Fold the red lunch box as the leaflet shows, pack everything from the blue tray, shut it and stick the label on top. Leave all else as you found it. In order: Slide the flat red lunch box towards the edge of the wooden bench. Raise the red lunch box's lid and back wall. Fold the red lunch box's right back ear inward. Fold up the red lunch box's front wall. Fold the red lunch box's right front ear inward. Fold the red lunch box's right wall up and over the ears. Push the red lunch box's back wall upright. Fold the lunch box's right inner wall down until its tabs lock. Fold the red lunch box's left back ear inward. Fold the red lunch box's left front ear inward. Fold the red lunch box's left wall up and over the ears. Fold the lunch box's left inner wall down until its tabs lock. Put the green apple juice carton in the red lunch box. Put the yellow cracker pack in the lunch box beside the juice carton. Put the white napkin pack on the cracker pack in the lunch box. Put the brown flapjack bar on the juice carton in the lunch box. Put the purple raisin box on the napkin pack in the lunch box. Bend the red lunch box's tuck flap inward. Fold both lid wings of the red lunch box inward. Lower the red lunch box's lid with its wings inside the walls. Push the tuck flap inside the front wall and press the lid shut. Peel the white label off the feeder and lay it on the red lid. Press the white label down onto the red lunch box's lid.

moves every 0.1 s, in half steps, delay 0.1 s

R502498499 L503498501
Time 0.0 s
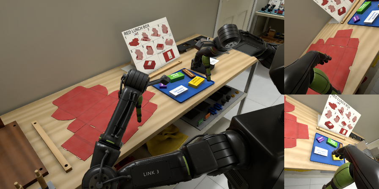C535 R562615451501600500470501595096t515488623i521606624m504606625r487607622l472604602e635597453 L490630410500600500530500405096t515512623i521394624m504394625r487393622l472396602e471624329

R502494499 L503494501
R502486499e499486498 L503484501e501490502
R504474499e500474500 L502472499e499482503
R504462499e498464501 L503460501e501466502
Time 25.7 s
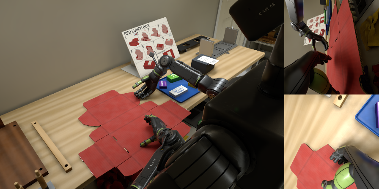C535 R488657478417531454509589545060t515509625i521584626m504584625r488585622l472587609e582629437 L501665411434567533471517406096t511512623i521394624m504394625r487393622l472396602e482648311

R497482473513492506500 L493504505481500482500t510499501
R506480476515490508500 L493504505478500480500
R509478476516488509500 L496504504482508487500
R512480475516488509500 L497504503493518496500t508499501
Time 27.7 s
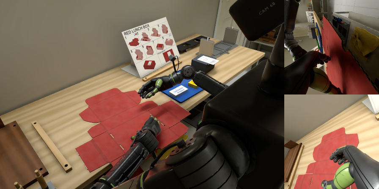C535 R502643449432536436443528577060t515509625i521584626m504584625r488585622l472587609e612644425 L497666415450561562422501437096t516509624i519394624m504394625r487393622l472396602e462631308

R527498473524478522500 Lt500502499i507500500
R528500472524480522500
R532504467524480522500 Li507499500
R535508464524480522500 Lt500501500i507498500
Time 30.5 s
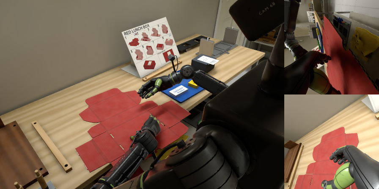C535 R499643452429535438452541578060t515509625i521584626m504584625r488585622l472587609e609641429 L497666415451561562423502437096t515512623i521394624m504394625r487393622l472396602e462631307

R487500515485512489500
R496500504
hold
hold
hold
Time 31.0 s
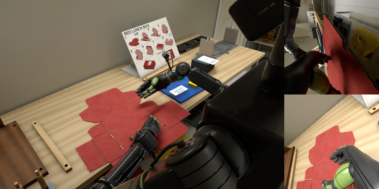C535 R497644455428534440459548577060t515509625i521584626m504584625r488585622l472587609e606640430 L497666415451561562423502437096t515512623i521394624m504394625r487393622l472396602e462631307

hold
hold
R503498500
Li507499500
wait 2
R531502528499502499500t500495500i500505500m500505500r500505500l500504500
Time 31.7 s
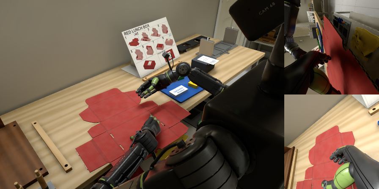C535 R497644455428534440458548577060t515509625i521584626m504584625r488585622l472587609e606640430 L497666415451561562423502437096t515512623i521394624m504394625r487393622l472396602e462631307

R559508557
R567512569506500500500
R555516567514496505500l500501500 Li507501500
R535520556522494509500
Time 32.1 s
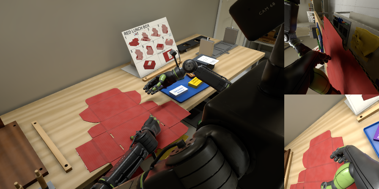C535 R509647468428536441458544579070t515504625i521589626m504589625r488590622l472591609e614637432 L497666415451561562422502437096t515512623i521394624m504394625r487393622l472396602e462631307

R518522543529492510500
R504522531532490510500 Li506501501
R498522526532490510500 Li506502501
R495520523532490513500 Li506501501
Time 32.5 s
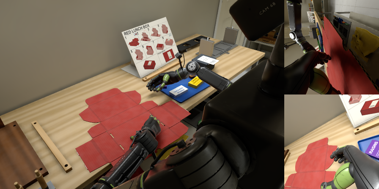C535 R512652476429542444450526583070t515504625i521589626m504589625r488590622l472591608e614638432 L497666415451561562422502437096t515512623i521394624m504394625r487393622l472396602e462631307

R494520522532490513500
R494522519530490511500
R495520520532490510500
R494520522533490511500
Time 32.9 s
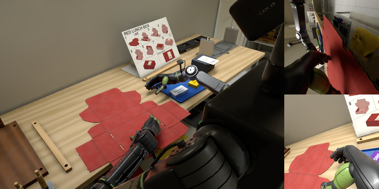C535 R510657481429548448442502581070t515504625i521589626m504589625r488590622l472592608e610640431 L497666415451561562422502437096t515512623i521394624m504394625r487393622l472396602e462631307

R494518519530492511500
R496510510517496508500
hold
hold
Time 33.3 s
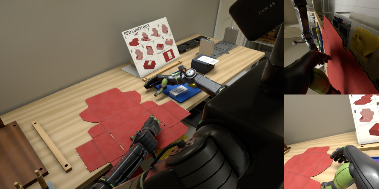C535 R509661484428552453438484577070t515504625i521589626m504589625r488590622l472592608e605641430 L497666415451561562422502437096t515512623i521394624m504394625r487393622l472396602e462631307

R500498497501500499500
hold
hold
R490504493512500511500
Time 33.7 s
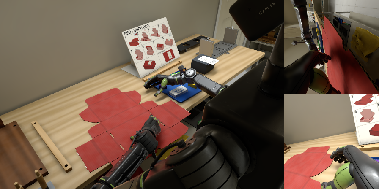C535 R509661484429553454438484577070t515504625i521589626m504589625r488590622l472592608e605641430 L497666415451561562422502437096t515512623i521394624m504394625r487393622l472396602e462631307

R481512488524502519500
R477516487528504520500
R477514487529504521500
R475516486528504523500
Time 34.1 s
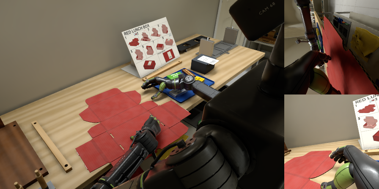C535 R504664482420549465444461573070t515504625i521589626m504589625r488590622l472592608e599646423 L497666415451561562422502437096t515512623i521394624m504394625r487393622l472396602e462631307

R477514484526504521500
R486514474516504512500
R500500503500500500500 L499500501500500500500
Li506501500
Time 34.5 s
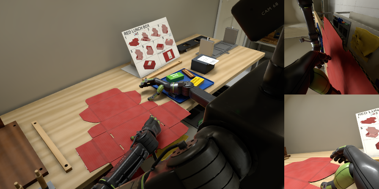C535 R502662482416545471449448569070t515504625i521589626m504589625r488590622l472592608e595647420 L497666415451560562423502437096t515512623i522394624m504394625r487393622l472396602e463631307

R500500503
Li503502500
Li502502500
Rt500501500i500499500m500498500r500498500l500498501 Li501505502
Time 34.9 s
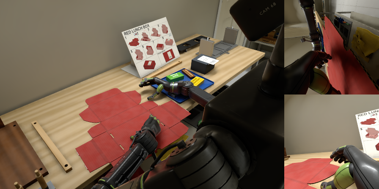C535 R501662483415545472449447568070t515504625i521589626m504589625r488590622l472592608e595647420 L497665415451560563422503437096t515512623i524393623m504394625r487393622l472396602e462631307

R500490497t500504500i500496500m500495500r500495500l500495501 Li500507503
R500472497m500496500l500496501 L500506500i500509503
R501454499t500504500i500496500 L499506499i500507502
R501454499t500505500m500498500 L497506497i500506501
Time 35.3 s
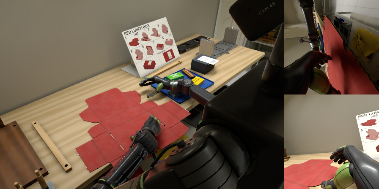C535 R501657483415545471449448569062t516508625i521585626m504585625r488585622l473584611e597647420 L498666415452560563422503437096t515512623i522396625m504394625r487393622l472396602e463631307

R501462499491502498500t499500500i500499500m500499500 L497506497
R499474501480506492500t499500500 L497506497i501506502
R497484503471510490500 L498506496i501507502
R499488501468510487500 L500504494497496503500i501508502
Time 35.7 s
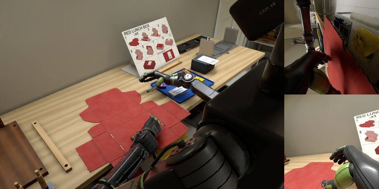C535 R501652483416545470450457575060t515509625i521584626m504584625r488585622l473584611e600646422 L498666415452560563422503437096t515512623i521397625m504394625r487393622l472396602e463631307

R499488501468510487500 Li502509502
R497486503467512489500 L501504496i502509502
R497486503467512489500 L500504494i503509502
R499486501467510489500 L500504494497496500500i503510503
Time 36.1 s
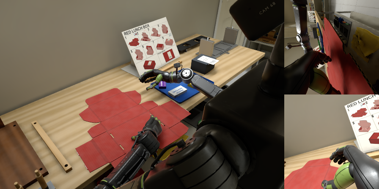C535 R501650484418545466454482587060t515509625i521584626m504584625r488585622l473584611e604644426 L499666415451560563423503436096t515512623i519400625m504394625r487393622l472396602e463632307

R499488501468510487500 L500504494
R496488502468512487500 L501504493i504507501
R497486503468512487500 L501504493497498503500i504505501
R499488501467512489500 Li504502500
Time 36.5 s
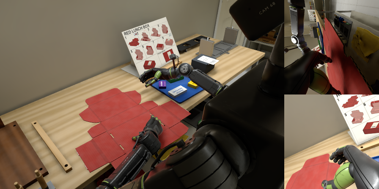C535 R500647485419544462462511592060t515509625i521584626m504584625r488585622l473584611e603640430 L499666414450560562424503435096t515512623i520403626m504394625r487393622l472396602e464633306

R497490503467510489500 L501506493
R497494503468510487500 L501506493497498503500i505502501
R497496503468510487500 L504506493i505503501
R499502501468510487500 L504506493497498500500i505502501
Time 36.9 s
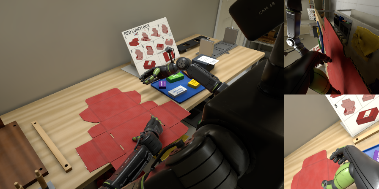C535 R500646486419542458471533590060t515509625i521584626m504584625r488585622l473584611e600638433 L499666414448560561425503434096t515512623i520402626m504394625r487393622l472396602e465634306

R499506501468512487500 L505506494i505501500
R499506501468512487500 L504506493496498502500i506500500
R499506501467510489500 L505504491i506499499
R499506504467510489500 L507506493i506499500
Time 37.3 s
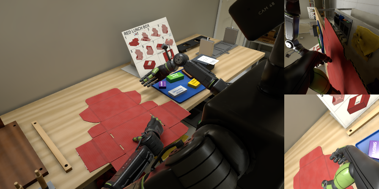C535 R499647486419539456483556581060t515509625i521584626m504584625r488585622l473584611e596635435 L500666414447560560426503433096t515512623i520402626m504394625r487393622l472396602e466635306

R499506504468510487500 L507506493i505501500
R499506501468510487500 L507506493496500502500i505501501
R499506501468510487500 L505506494496498502500
R499506501468510487500 L505506494
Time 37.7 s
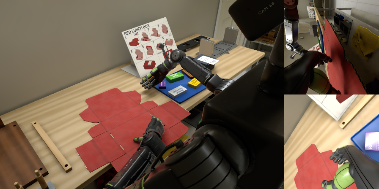C535 R499649487419535453497578563060t515509625i521584626m504584625r488585622l473584611e590630439 L500666413447560560427503432096t515512623i521403627m504394625r487393622l472396602e467636306

R499504504468512487500 L507506493i506498499
R499506504468512487500 L507506493497500500500
R500504500478508491500 Li506497499
Li505500500
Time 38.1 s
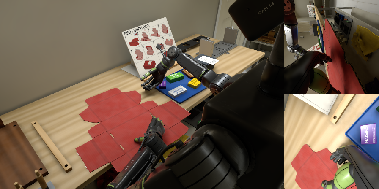C535 R499651488418531452508589544060t515509625i521584626m504584625r488585622l473584611e585625441 L501666413446560560428504431096t515512623i521402626m504394625r487393622l472396602e467636305

hold
Li505501501
hold
Li505502501
R500498500 Li505499499
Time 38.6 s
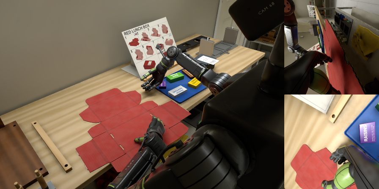C535 R499651488418531452508589544060t515509625i521584626m504584625r488585622l473584611e585625441 L501666412447560560427504431096t515512623i521402627m504394625r487393622l472396602e467636305

R501498501 Li505498499
hold
Li505498500
hold
